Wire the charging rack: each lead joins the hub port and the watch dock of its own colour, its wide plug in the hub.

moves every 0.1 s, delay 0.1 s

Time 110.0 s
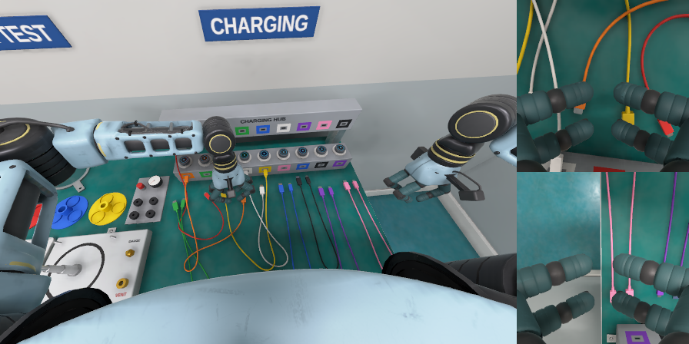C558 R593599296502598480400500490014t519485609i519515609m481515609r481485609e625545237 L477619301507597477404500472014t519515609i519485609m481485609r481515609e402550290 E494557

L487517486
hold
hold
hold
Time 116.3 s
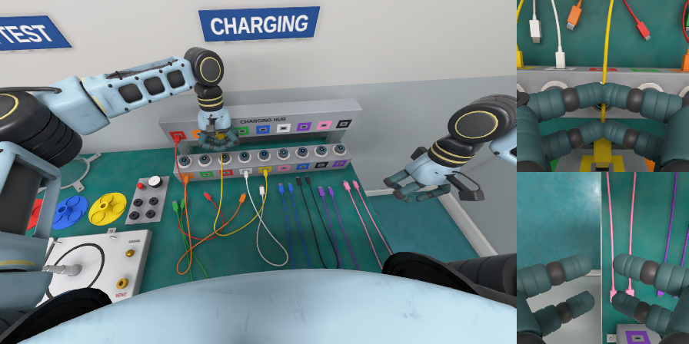C558 R593599296502598480400500490014t519485609i519515609m481515609r481485609e624545237 L470597335502597476401499490000t519504608i519495608m481495609r481506609e413541295 E494557

L498499509
L498499512
L498500515
L497500514
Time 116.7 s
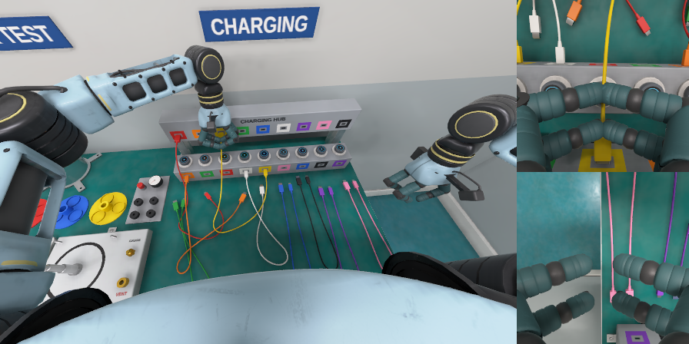C558 R593599296502598481400500490014t519485609i519515609m481515609r481485609e624545238 L470597338502597476401499490000t519504608i519495608m481495609r481506609e416542297 E494557

hold
L498500507r500480478
L498500503t500487489
L499500500
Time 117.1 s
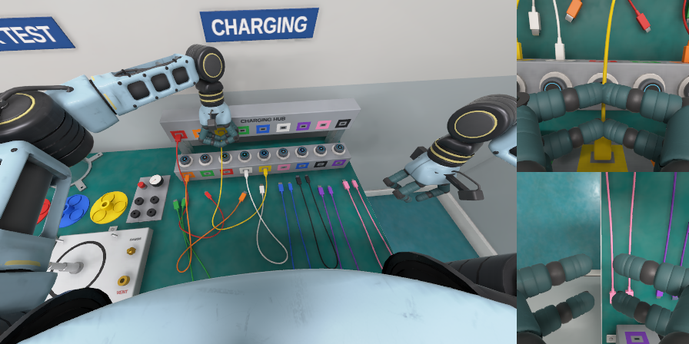C557 R593599297502598481400500490014t519485609i519515609m481515609r481485609e624545239 L470597340502597476400499490000t519504608i519495608m481495610r481506610e416542298 E494557

L499500498
L499500498
hold
L499500500
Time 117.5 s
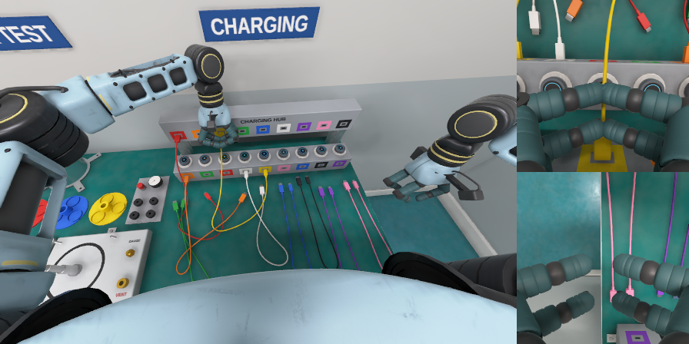C558 R593599296502598480400500490014t519485609i519515609m481515609r481485609e624545238 L470597338502597477401499490000t519504608i519495608m481495610r481506610e415542296 E494557

L499500501
L499500502
hold
hold
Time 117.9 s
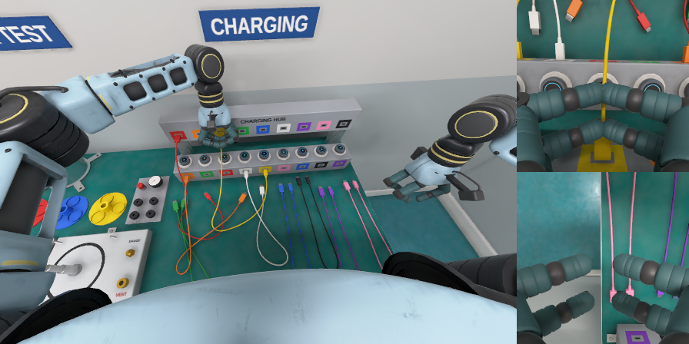C558 R593599296502598480400500490014t519485609i519515609m481515609r481485609e624545238 L470597338502597476401499490000t519504608i519495608m481495610r481506610e415542297 E494557

hold
Lt500490491i500516485m500516482r500483482
Lt500499497i500505494m500505492r500494492
Lt500508501i500493500m500493498r500506498
Lt500510501i500490501m500490499r500509499
Lm500489501r500510501
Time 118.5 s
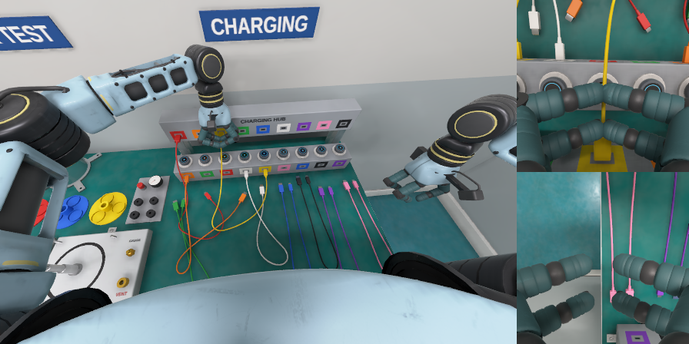C558 R593599296502598480400500490014t519485609i519515609m481515609r481485609e624545238 L470597338502597476401499490000t519508608i519492608m481493608r481507608e415542297 E494557

Lm500490502r500510502
Lm500496501r500507501
Lm500500501r500502500
L499499498m500502500r500498500
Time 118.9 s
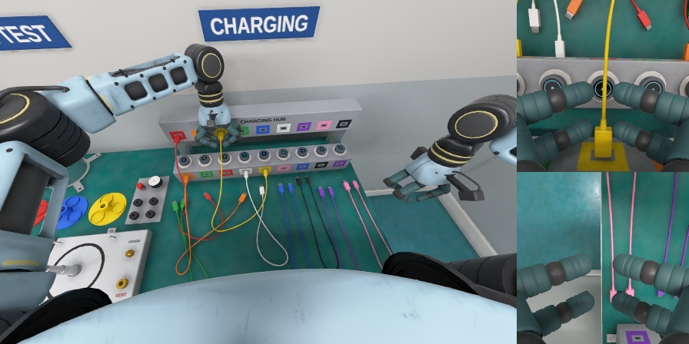C558 R593599296502598480400500490014t519485609i519515609m481515609r481485609e624545237 L470597338502597476401499490013t519515609i519485609m481483609r481518609e415542296 E494557

L499499498
L499499498
L499498497
L500495491e496494498
L500491482500498500500
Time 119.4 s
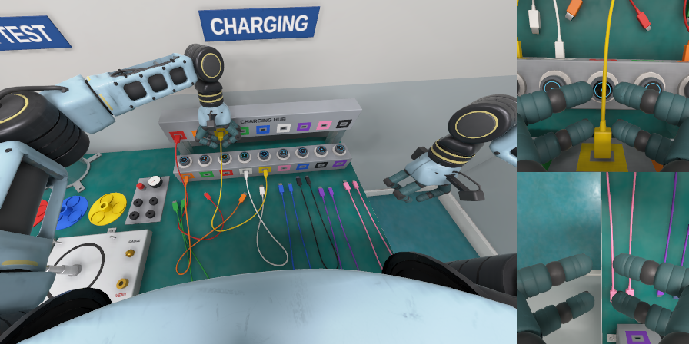C558 R593599296502598480400500490014t519485609i519515609m481515609r481485609e624545237 L470597338502597476401499490014t519515609i519485609m481485609r481515609e415541296 E494557

L500494471500493500500
L499502462500487500500
L498511458499483499500
L497518457499480499500
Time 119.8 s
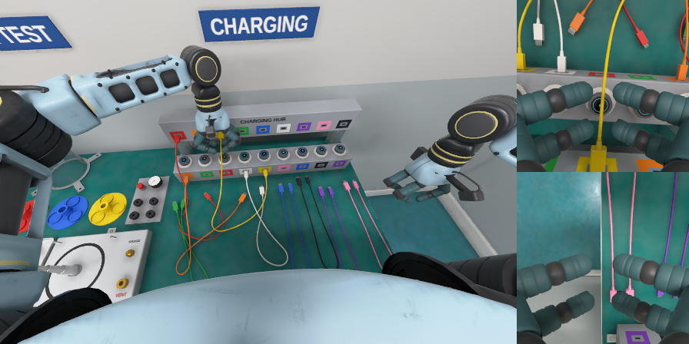C558 R593599296502598480400500490014t519485609i519515609m481515609r481485609e624545237 L470596328504597477402499480014t519515609i519485609m481485609r481515609e406541292 E494557

L497522459499479499500
L497523459499479499500e476506484
L497523460499479499500e478506484
L497523460499479499500
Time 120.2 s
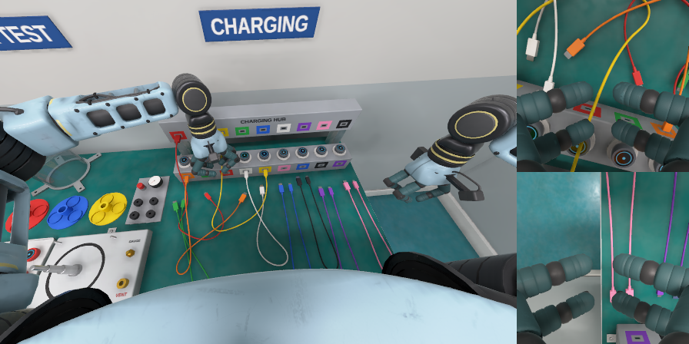C558 R593599296502598480400500490014t519485609i519515609m481515609r481485609e624545237 L469604314510597479410500457014t519515609i519485609m481485609r481515609e397543286 E494557

L496525461499479499500
L496527463499480499500
L497527471499485500500
L498525480499490500500
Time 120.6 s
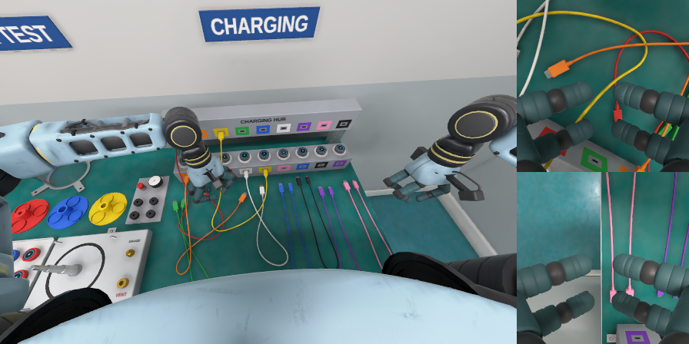C558 R593599296502598480400500490014t519485609i519515609m481515609r481485609e625545238 L468613301516597482423500436014t519515609i519485609m481485609r481515609e390547281 E494557

L499519489
hold
hold
hold
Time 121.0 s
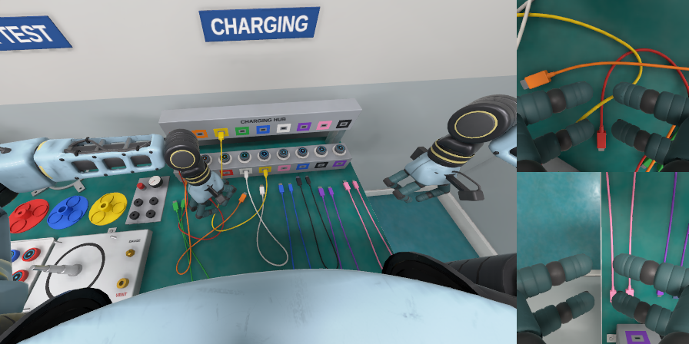C558 R593599296502598480400500490014t519485609i519515609m481515609r481485609e624545237 L468619298517597482427500431014t519515609i519485609m481485609r481515609e390549280 E494557

hold
L496507504t500497500i500503500m500503500r500497500
L492515508t500496497i500506496m500506496r500494496
L489521511t500496500i500504500m500504500r500496500
L488523512t500496497i500508495m500508495r500493495
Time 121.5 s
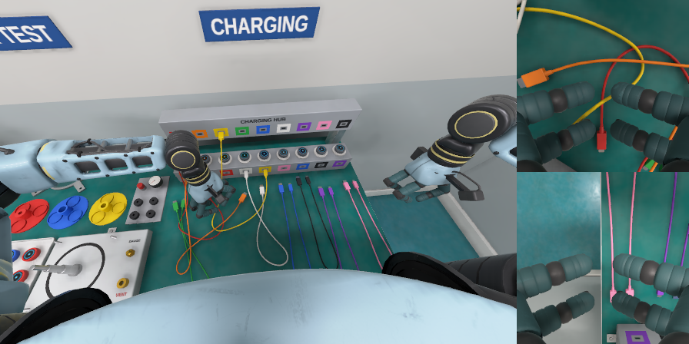C558 R593599296502598480400500490014t519485609i519515609m481515609r481485609e624545238 L467622299517597481427499431007t519512608i519488608m481488608r481512608e389551280 E494557

L488523511t500499502i500501502m500501502r500499502
L489523509t500496498i500507496m500507496r500493496
L492521507501500500500t500501502i500498503m500498503r500502503e500504500
L495518504
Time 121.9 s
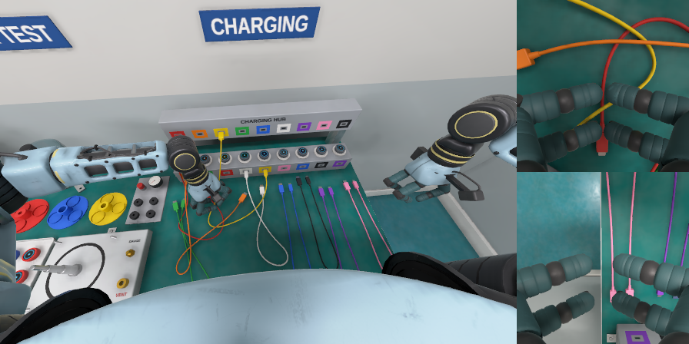C558 R593599296502598480400500490014t519485609i519515609m481515609r481485609e625545237 L463630303517597481427499432000t519508607i519493606m481493607r481507606e390554279 E494557

L496512503
L497507502m500498501
Li500499500
Lm500499500
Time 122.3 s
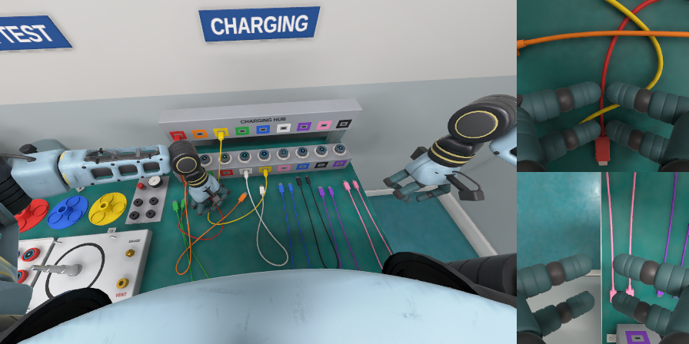C558 R593599296502598480400500490014t519485609i519515609m481515609r481485609e624545237 L462634305517597482427500432004t519510609i519490609m481490609r481510609e390555280 E494557

L499501499
Lt500495500i500505500m500505500r500495500
Lm500505500
Lt500495500i500505500
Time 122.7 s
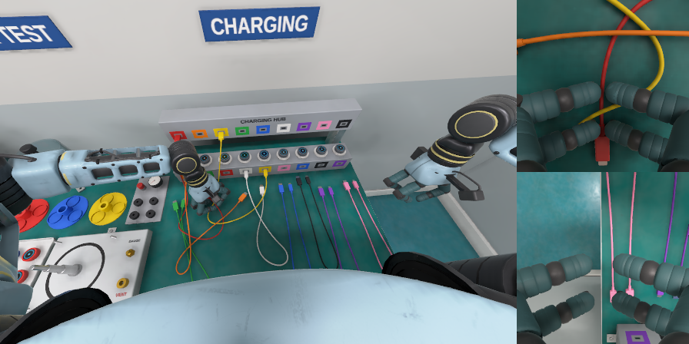C558 R593599296502598480400500490014t519485609i519515609m481515609r481485609e624545238 L462634305517597482427500432000t519507609i519493609m481492609r481507609e390555280 E494557

Lt500495500i500505500m500499500r500501500
Lt500495499i500506499r500501500
Lt500494499i500506499m500499500
L499500499t500497497i500505496m500504499r500496499
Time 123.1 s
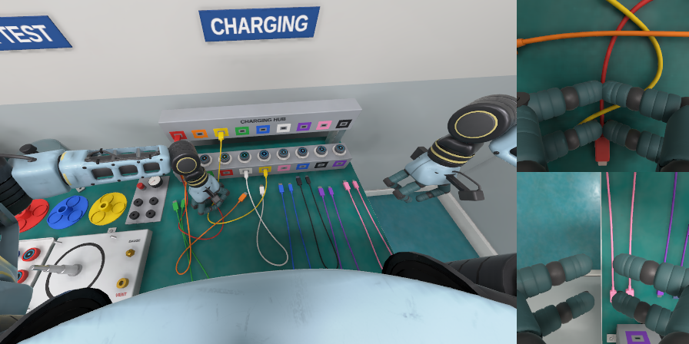C558 R593599296502598480400500490014t519485609i519515609m481515609r481485609e624545238 L462634305517597482427500432000t519505611i519494612m481492608r481507608e390555280 E494557

Lt500496496i500506494m500505498r500495498
L499499499i500507494m500506498r500495498
Lm500505498
L500498499
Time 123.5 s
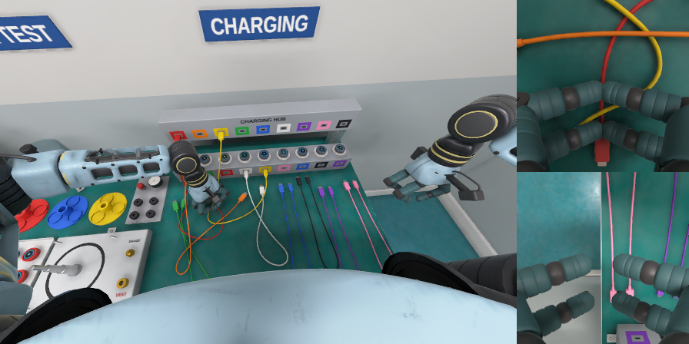C558 R593599296502598480400500490014t519485609i519515609m481515609r481485609e624545238 L462634305517597482427500432000t519505610i519494611m481494609r481506609e390555280 E494557

hold
L500495499
L500490498i500507495m500504497r500496497
L502482497t500495496i500508494r500495496
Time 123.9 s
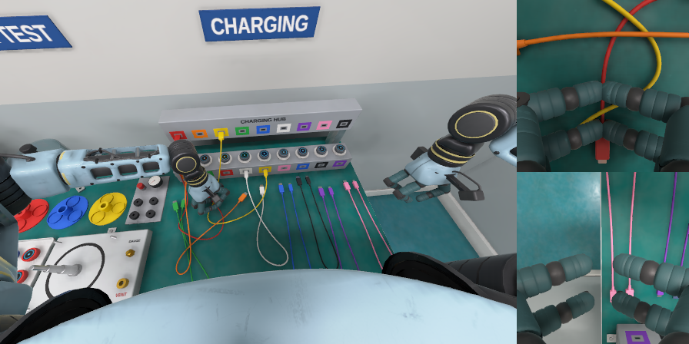C558 R593599296502598480400500490014t519485609i519515609m481515609r481485609e625545237 L462632305517597482427500432000t519505610i519494611m481494609r481506609e390554279 E494557

L504475495m500505496
L504473494i500509494m500506496r500494496
L504476494t500494496i500509493m500506495r500493495
L503483495t500494495i500510492m500507494
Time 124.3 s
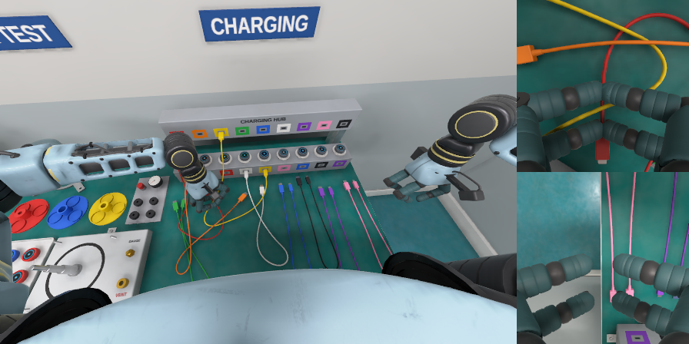C558 R593599296502598480400500490014t519485609i519515609m481515609r481485609e624545237 L463624303517597482427500432000t519505610i519494610m481494609r481506609e389551279 E494557

L501490497m500508494r500492494
Lt500493495i500511492
L500499499t500493495i500511491m500509493r500491493
Lt500493494i500512490
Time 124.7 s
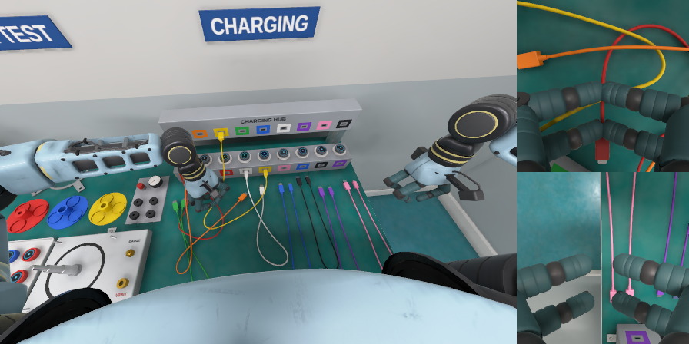C558 R593599296502598480400500490014t519485609i519515609m481515609r481485609e625545238 L464622303517597482427500431000t519504609i519494610m481494609r481506609e388550279 E494557

Lt500492494m500510492r500490492
Li500513489m500510491r500489491
Lt500492493m500511491
Lt500491493i500514488m500511490r500488490
Lm500512490
Lt500491492i500515487m500513489r500487489
hold
L499498499t500490492i500516486m500514488r500486488
L499489499i500516485m500514487r500486487
L500477499t500490492i500517485
L502465499500503500500t500489491i500517484m500515486r500485486
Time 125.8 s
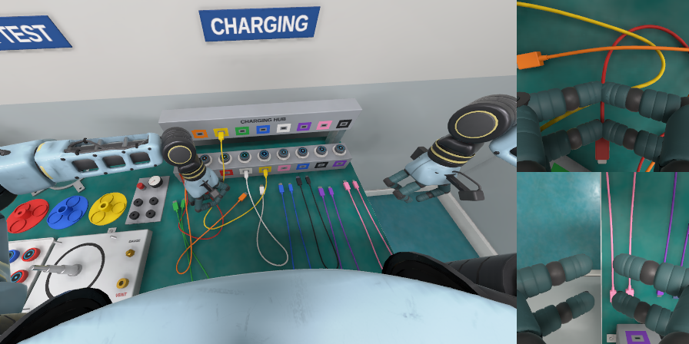C558 R593599296502598480400500490014t519485609i519515609m481515609r481485609e625545237 L464620303517597482427500432000t519504609i519495610m481494609r481505609e388549278 E494557

Re499500501 L505459500500507500500e503481504
L509464501500513500500t500489490i500518483m500516485r500484485
L514474501500517500500i500518482r500484484
L517484502499521500500t500488490i500519482m500517484r500483484
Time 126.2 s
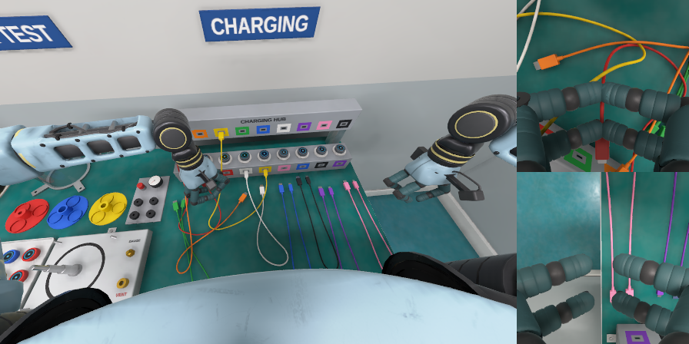C558 R593599296502598480400500490014t519485609i519515609m481515609r481485609e625545238 L466607303515597481421500439000t519504609i519495610m481494609r481505609e391544281 E494557

L518490502499522501500t500488489i500519481m500517483r500483483
L518493502500523501500
L517496502500522500500t500487489i500520480m500518482r500482482
L517499503500522500500t500487488i500520479m500518481r500482481
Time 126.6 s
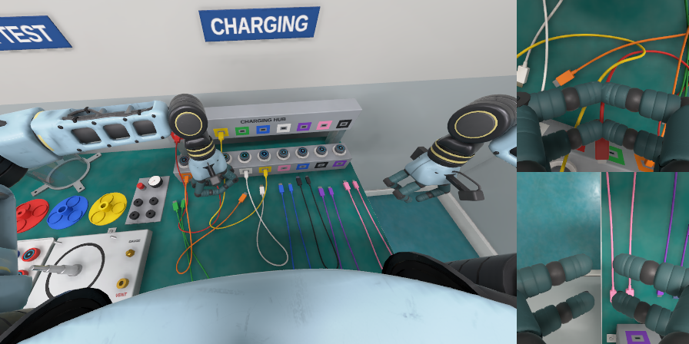C558 R593599296502598480400500490014t519485609i519515609m481515609r481485609e624545237 L472604304508597477407499462000t519504608i519495610m481494609r481505609e398543288 E494557

L516503505500522500500m500519481
L513514507501519500500i500521478m500519480r500481480
L510526508501514500500e519509511
L504535509501508500500e513512507
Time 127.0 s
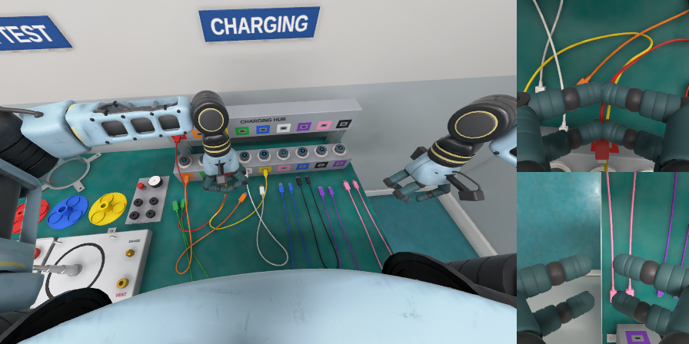C558 R593599296502598480400500490014t519485609i519515609m481515609r481485609e624545237 L478606306502597475401499486000t519504608i519495610m481494609r481505609e406545292 E494557

L499537508
L492533507
L487528505
L484523503
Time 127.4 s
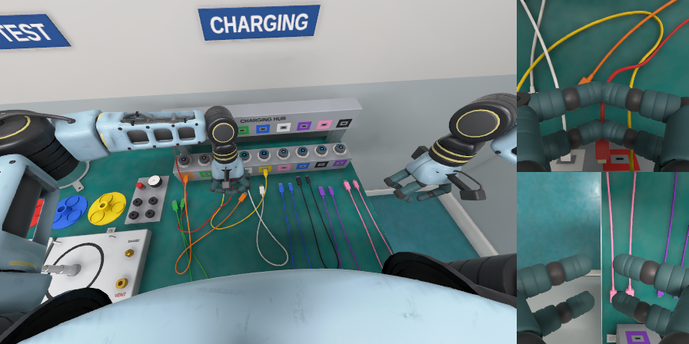C558 R593598296502598480400500490014t519485609i519515609m481515609r481485609e624545237 L477618309501597475400498491000t519504608i519495610m481494609r481505609e407549293 E494557

L484519502
L488512501
L493506500500500500500
hold
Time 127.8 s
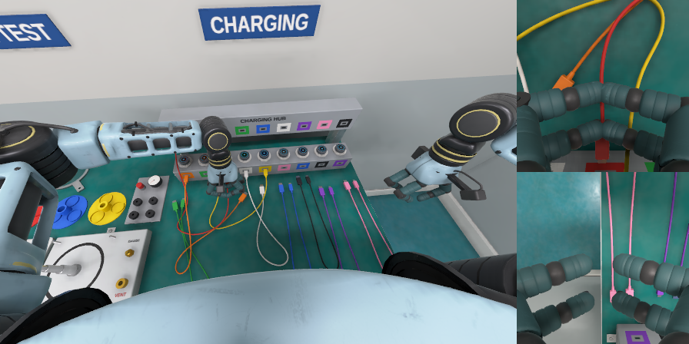C558 R593598296502598480400500490014t519485609i519515609m481515609r481485609e624545237 L473624310501597476400499491000t519504608i519495610m481494609r481505609e405551292 E494557

hold
hold
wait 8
L500500500
L499500506
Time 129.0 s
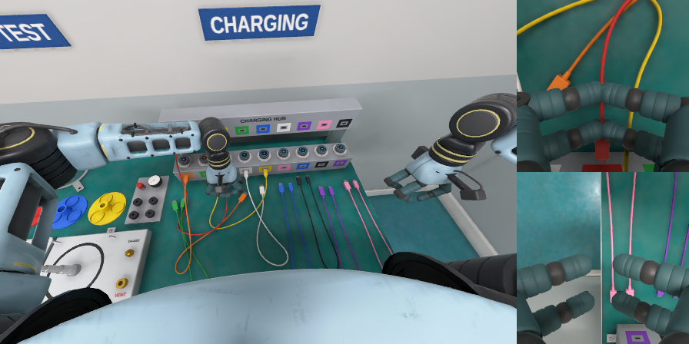C558 R593598296502598480400500490014t519485609i519515609m481515609r481485609e624545237 L472624310501597476400499491000t519504608i519495610m481494609r481505609e405551292 E494557

L498500511
L498499512
L498499510
L499499507
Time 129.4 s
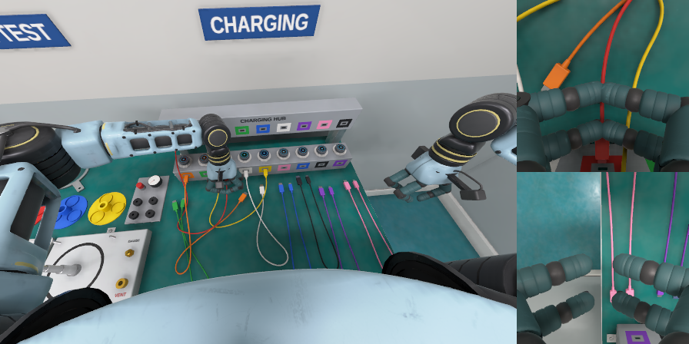C558 R593598296502598480400500490014t519485609i519515609m481515609r481485609e624545237 L472624314501597475400499491000t519504608i519495610m481494609r481505609e406552292 E494557

L499500506
L498500507
L498500510
L498499513
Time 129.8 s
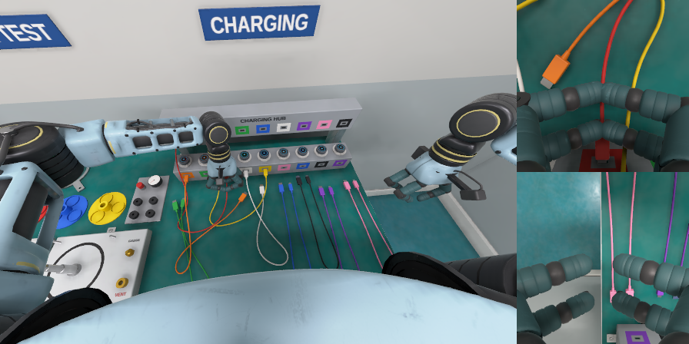C558 R593598296502598481400500490014t519485609i519515609m481515609r481485609e624545238 L472624317501597475400498491000t519504608i519495610m481494609r481505609e407552293 E494557

L498499515501499500500
L498500512
L498500510
L499500506m500519479r500481479
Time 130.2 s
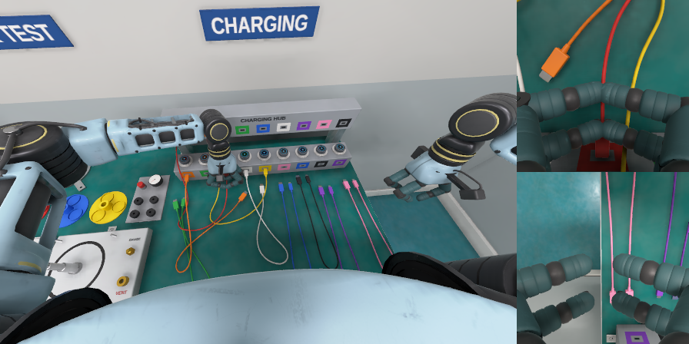C557 R593598297502598481400500490014t519485609i519515609m481515609r481485609e624545239 L472624319501597476400498491000t519504608i519495610m481494609r481506609e408552295 E494557

L499500501e498496499
L499500499e498496499
L500500498
L500500498
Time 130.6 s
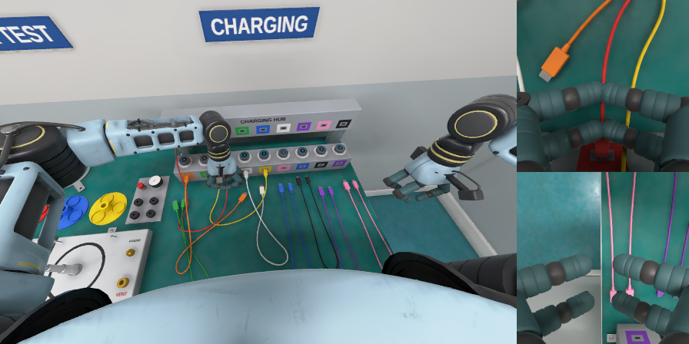C558 R593599296502598480400500490014t519485609i519515609m481515609r481485609e624545238 L472625317501597476400499491000t519504608i519495610m481494609r481506609e407552293 E494557

hold
L499500500
L499500501
L499500502
hold
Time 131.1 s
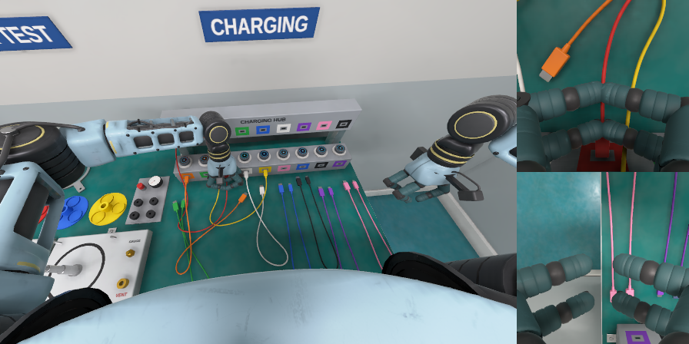C558 R593599296502598480400500490014t519485609i519515609m481515609r481485609e624545238 L472625317501597476400498490000t519504608i519495610m481494609r481506609e407552293 E494557

hold
hold
hold
hold
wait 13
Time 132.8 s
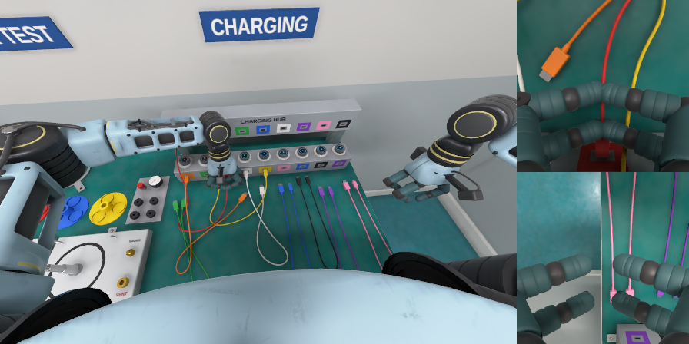C558 R593599296502598480400500490014t519485609i519515609m481515609r481485609e624545238 L472625318501597476400498491000t519504608i519495610m481494609r481506609e408552293 E494557

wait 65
Lm500519480
Lt500492492i500515485m500514486r500486486
Lt500502498i500502495m500502495r500498495
Lt500510500i500491499m500492499r500508499
Lt500510501i500490500m500490500r500510500
Lm500489501r500511501
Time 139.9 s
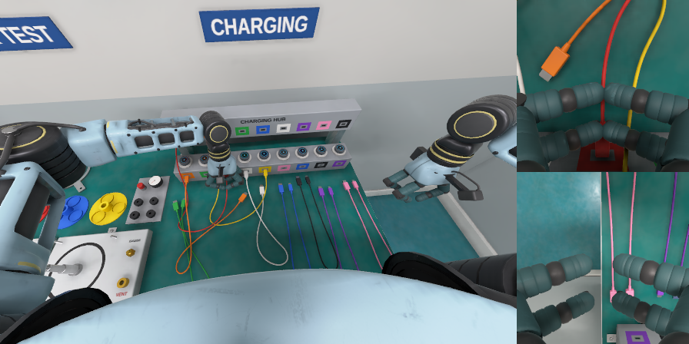C558 R593599296502598480400500490014t519485609i519515609m481515609r481485609e624545238 L472625318501597476400499490006t519512608i519489608m481490608r481510608e408552293 E494557

Lr500509502
Lm500498501r500503501
Lr500499500
L499499498m500502500
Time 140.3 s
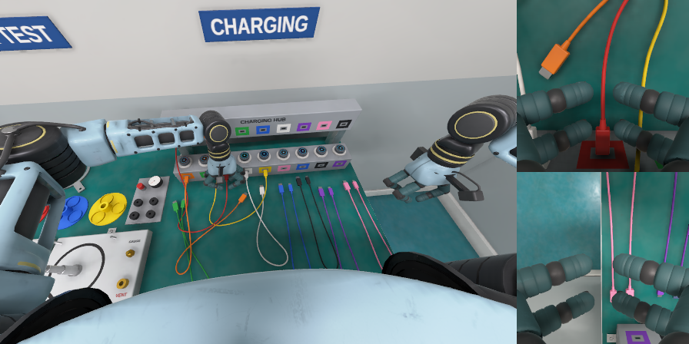C558 R593599296502598480400500490014t519485609i519515609m481515609r481485609e624545237 L472625318501597476400498490014t519515609i519485609m481484609r481517609e408552293 E494557

L499499498
L500498498m500501500
L500496497
L500488495
L499478493
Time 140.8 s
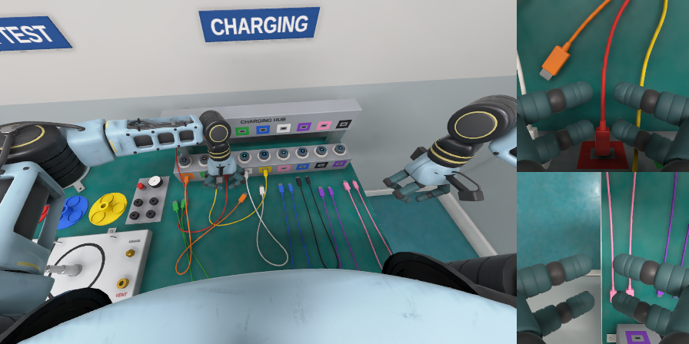C558 R593599296502598480400500490014t519485609i519515609m481515609r481485609e624545237 L472624317501597476400498490014t519515609i519485609m481485609r481515609e407551293 E494557

L500467491
L499461488
L491463482500498500500
L482471476499495500500e475484484
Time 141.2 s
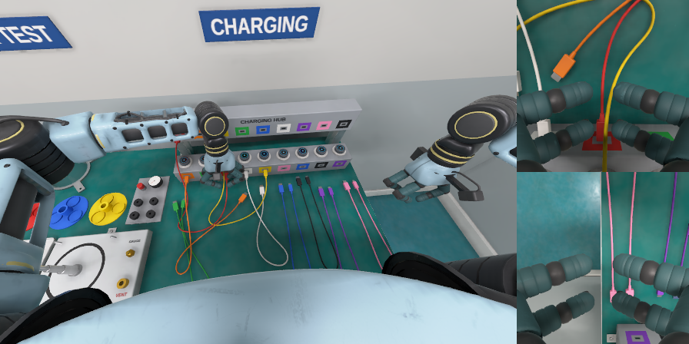C558 R593599296502598480400500490014t519485609i519515609m481515609r481485609e624545237 L472613314501597477400499490014t519515609i519485609m481485609r481515609e403546291 E494557

L470487471499492500500
L462502469499490499500
L457513468499488499500
L456517467499487499500
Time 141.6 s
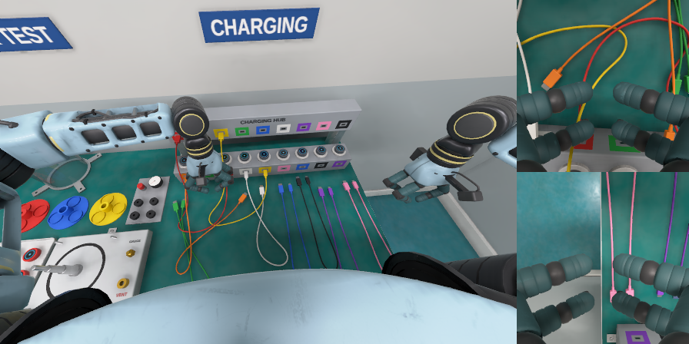C558 R593599296502598480400500490014t519485609i519515609m481515609r481485609e624545237 L462609305504597477402499481014t519515609i519485609m481485609r481515609e390545281 E494557

L456517467499487500500
L456517467499488500500
L458519469499488500500
L461521472499489500500
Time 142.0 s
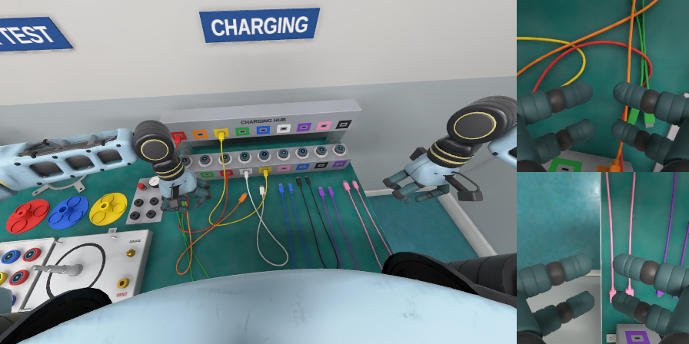C558 R593599296502598480400500490014t519485609i519515609m481515609r481485609e625545237 L447615294508597477406500466014t519515609i519485609m481485609r481515609e378548263 E494557

L471523479499492500500
L482522487
L492515493
hold
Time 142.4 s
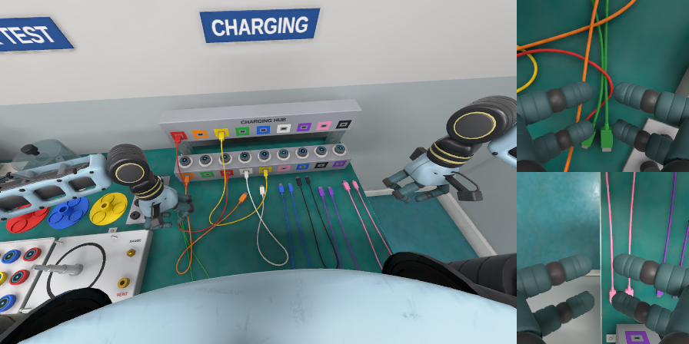C558 R593599296502598480400500490014t519485609i519515609m481515609r481485609e625545238 L437623288511597477409500458014t519515609i519485609m481485609r481515609e374550254 E494557

L499502499
hold
hold
L499503502501496499500t500495500i500505500m500505500r500495500
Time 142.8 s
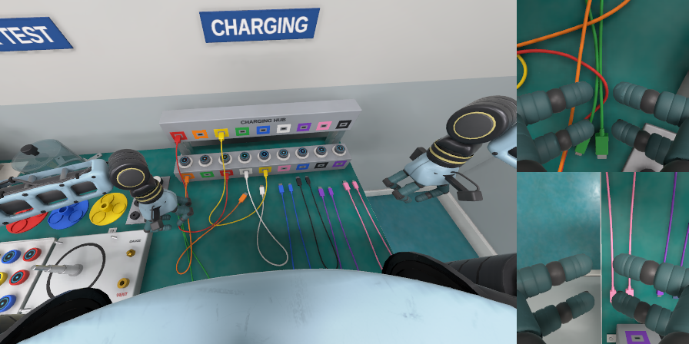C558 R593599296502598480400500490014t519485609i519515609m481515609r481485609e625545238 L437624287511597477409500458014t519515609i519485609m481485609r481515609e374550254 E494557

L499506506501492498500
L498510510502487497500t500499499i500503499m500503499r500498499
L497512512503484497500t500494496i500510494m500509494r500491494
L497513513503483496500t500499500i500501500m500501500r500499500
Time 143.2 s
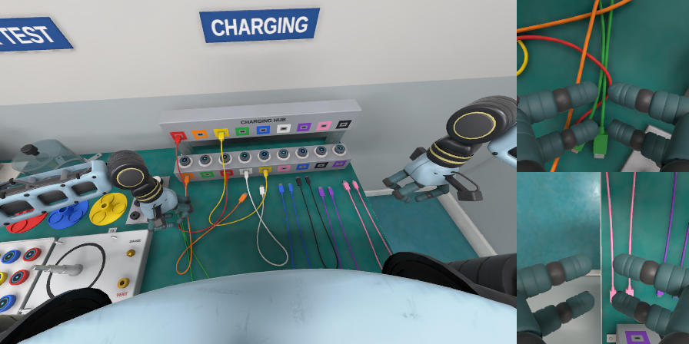C558 R593599296502598480400500490014t519485609i519515609m481515609r481485609e625545238 L437627291516597481416503446004t519511608i519490608m481490608r481511608e373551253 E494557

L498513512503484496500
L498514508502489497500
L499514504502493499500
L498511503
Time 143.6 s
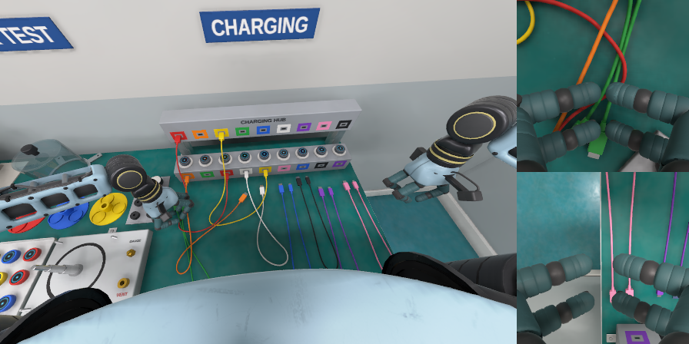C558 R593599296502598480400500490014t519485609i519515609m481515609r481485609e625545238 L436632294522597486425507434003t519510609i519490609m481490609r481510608e373552252 E494557

L498507502
L497503500
L496502498
L495501498
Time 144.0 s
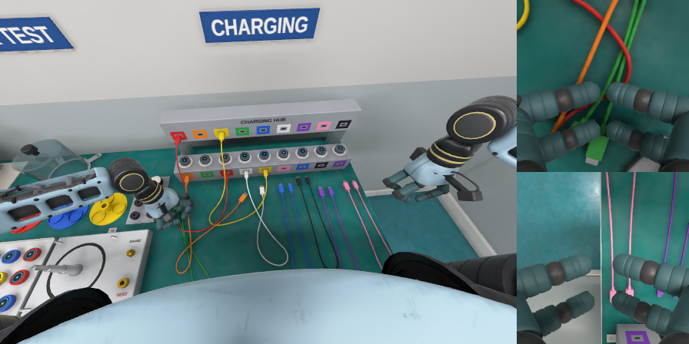C558 R593599296502598480400500490014t519485609i519515609m481515609r481485609e625545238 L435634295522597487426508434004t519510609i519490609m481490609r481510609e373553252 E494557

L495501498
L496501498
L498500498
hold
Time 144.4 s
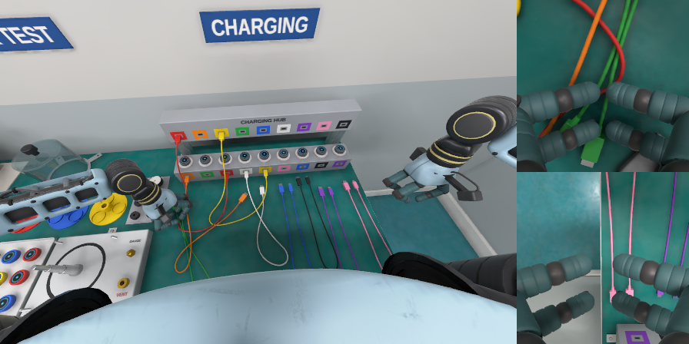C558 R593599296502598480400500490014t519485609i519515609m481515609r481485609e625545238 L434634294522597487426508434004t519510609i519490609m481490609r481510609e373553250 E494557

Lm500499501
hold
Lt500495500i500505500r500495500
hold
L500501499t500495500i500505500
Lt500495500i500505500r500495500
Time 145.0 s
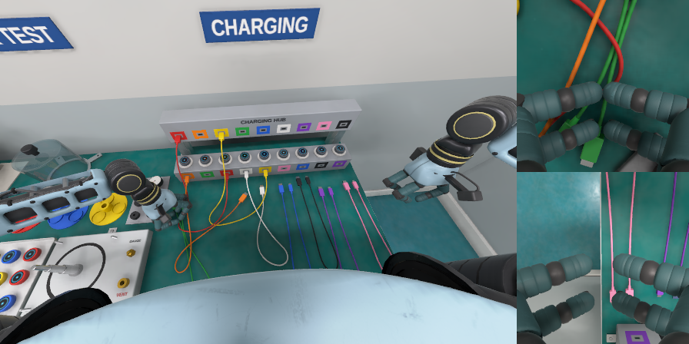C558 R593599296502598480400500490014t519485609i519515609m481515609r481485609e625545238 L434634294522597487426508434000t519506609i519493609m481489609r481507609e373553250 E494557

Lt500495500i500506500r500495501
Lt500495499i500506499
Lt500497497i500505496m500504498r500498498
L500499500t500495496i500507494m500506497r500496497
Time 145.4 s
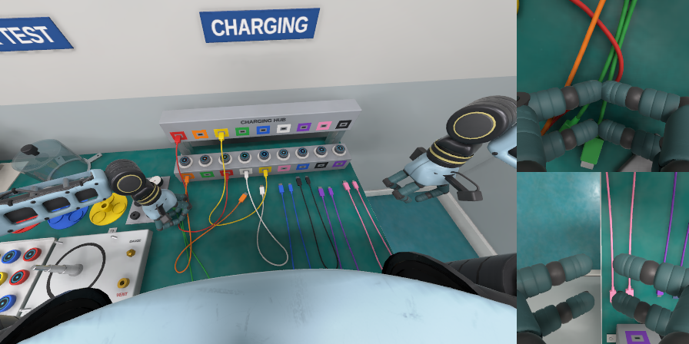C558 R593599296502598480400500490014t519485609i519515609m481515609r481485609e625545238 L434634294522597487426508434000t519505611i519493612m481489609r481503610e373553250 E494557

hold
hold
L500499499t500495496i500508494m500505497r500496497
L500498499
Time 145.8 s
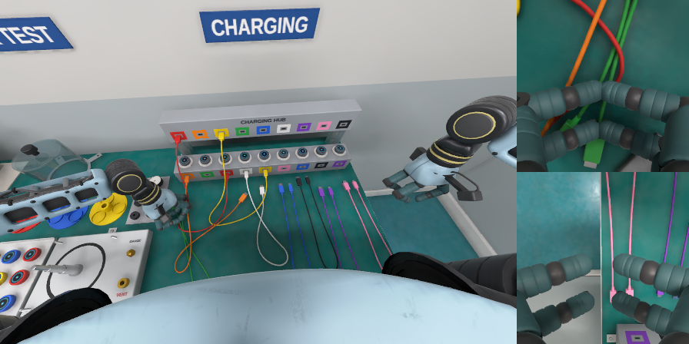C558 R593599296502598480400500490014t519485609i519515609m481515609r481485609e625545238 L434634294522597487426508434000t519505611i519494611m481491609r481503609e373553251 E494557

L500497499t500494495i500509493m500506496r500495496
L500492498499500500500
L501486496498500501500i500510492m500507495r500494495
L501479494498501503500t500493495
